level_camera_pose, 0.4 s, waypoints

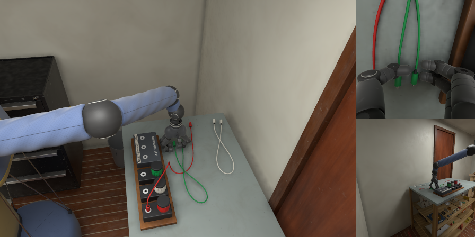R 13 1053 927, -1 100 3, -98 0 -20, 19, tips 0 -21 155, 15 20 158, -15 20 158. Base. Camera 1056, 2 67 74, 100 -3 0
R503763482499600503402500480019t500500500i500500500m500500500 B500500500

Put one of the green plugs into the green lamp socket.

R503764486499600503402500479029t500494505i500503502m500504502
